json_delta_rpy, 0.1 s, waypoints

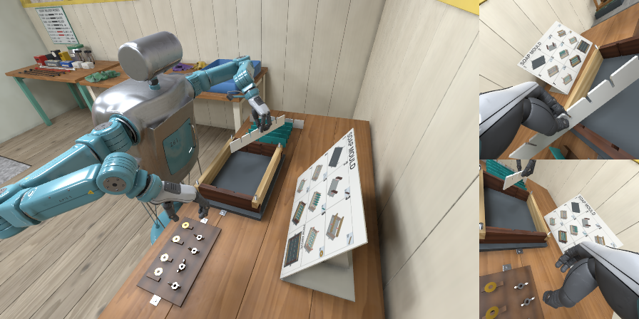R 424 -345 172, 0 0 -100, 82 57 0, 52, tips 15 13 124, 21 80 125, 4 80 125. L 474 165 156, 7 -3 -100, -88 46 -8, 0, tips 15 -38 124, 21 -51 126, 4 -53 125. Base. Camera 726 -631 660, -33 71 -63, 93 37 -7

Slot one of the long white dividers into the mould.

{"right": {"position": {"x": 0.1, "y": -0.2, "z": -0.1}, "rotation": {"roll": -0.2, "pitch": -0.3, "yaw": -0.1}, "thumb": {"thumb_x": 0.1, "thumb_y": 0.0, "thumb_z": 0.0}, "index": {"index_x": 0.0, "index_y": -0.2, "index_z": -0.1}, "middle": {"middle_x": 0.0, "middle_y": -0.1, "middle_z": 0.0}}, "left": {"position": {"x": 0.9, "y": -62.9, "z": 0.0}, "rotation": {"roll": -0.5, "pitch": -0.5, "yaw": 12.0}, "thumb": {"thumb_x": 1.3, "thumb_y": -15.0, "thumb_z": -5.4}, "index": {"index_x": -1.3, "index_y": 10.4, "index_z": -4.1}, "middle": {"middle_x": 0.3, "middle_y": 3.4, "middle_z": -2.0}}, "base": {"forward": -0.1, "left": 0.4, "turn_left": 0.0}}
